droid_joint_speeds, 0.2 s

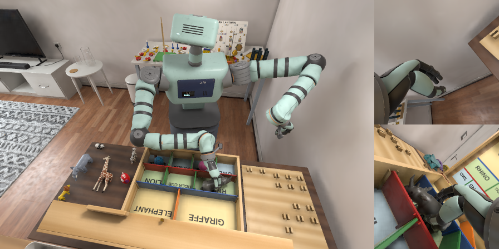R joints 74 25 -74 101 45 -98 114, 525 52 65, 24 4 -97, 96 17 24, 35, tips 13 15 105, 20 63 106, 5 64 105. L joints 111 95 -113 131 -142 132 -82, 333 405 160, -25 -3 -97, 13 -99 0, 15, tips 13 -25 104, 20 -53 105, 5 -53 105. Torso joints 192. Base. Camera 881 -86 818, -70 4 -71, 6 100 -1

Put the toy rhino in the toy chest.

[-0.01, 0.01, 0.00, 0.02, 0.00, -0.01, 0.01, 0.74, 0.000, 0.000, 0.000, 0.000, 0.000, 0.000, 0.000, 0.000, 0.000, 0.00, 0.00, 0.00, 0.00, 0.00, 0.00, 0.00, 0.81, 0.000, 0.000, 0.000, 0.000, 0.000, 0.000, 0.000, 0.000, 0.000, 0.000, 0.000, 0.000, 0.00]
